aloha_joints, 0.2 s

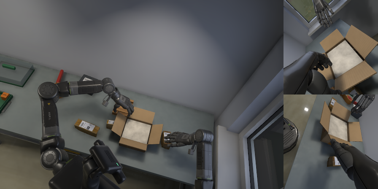R joints 87 38 -62 76 98 -95 -52, 539 -210 195, 1 -21 -98, 0 98 -21, 28, tips 56 103 75, 26 139 102, 4 154 102, -18 145 97, -40 122 85. L joints 117 53 -109 95 123 -56 -34, 508 192 211, 0 0 -100, -38 92 0, 69, tips 15 -5 124, 21 -88 125, 4 -89 125, -12 -89 122, -27 -91 109. Torso joints 242. Base. Camera -179 -203 1387, 58 25 -77, 57 -81 16
[2.040, 0.924, -1.894, 1.659, 2.143, -0.975, -0.598, 0.71, 0.015, -0.005, 0.124, 0.021, -0.088, 0.125, 0.004, -0.089, 0.125, -0.012, -0.089, 0.122, -0.027, -0.091, 0.109, 1.515, 0.670, -1.087, 1.319, 1.713, -1.658, -0.912, 0.29, 0.056, 0.103, 0.075, 0.026, 0.139, 0.102, 0.004, 0.154, 0.102, -0.018, 0.145, 0.097, -0.040, 0.122, 0.085, 0.242, 0.000, 0.000, 0.000]

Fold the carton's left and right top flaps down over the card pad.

[2.039, 0.923, -1.894, 1.659, 2.143, -0.975, -0.598, 0.72, 0.015, -0.005, 0.124, 0.021, -0.087, 0.125, 0.004, -0.088, 0.125, -0.012, -0.089, 0.121, -0.027, -0.091, 0.109, 1.511, 0.671, -1.087, 1.321, 1.712, -1.655, -0.912, 0.30, 0.056, 0.104, 0.074, 0.027, 0.144, 0.097, 0.004, 0.153, 0.102, -0.018, 0.145, 0.098, -0.040, 0.123, 0.085, 0.242, 0.000, 0.000, 0.000]
